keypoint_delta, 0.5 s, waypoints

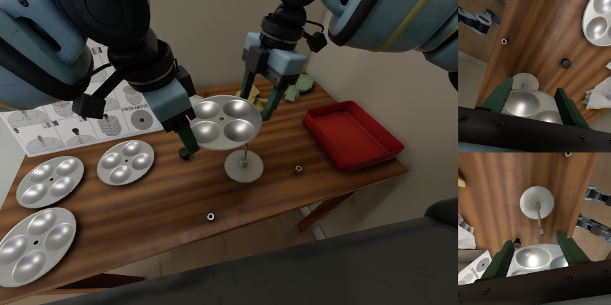R 57 253 320, -20 97 -10, 51 1 -86, 70. L -87 251 233, 11 99 8, -53 0 85, 70. Base. Camera 470, 0 80 60, 100 0 0

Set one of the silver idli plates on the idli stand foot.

R519502486506498507477498503 L513500521525499501493499495 B500500500
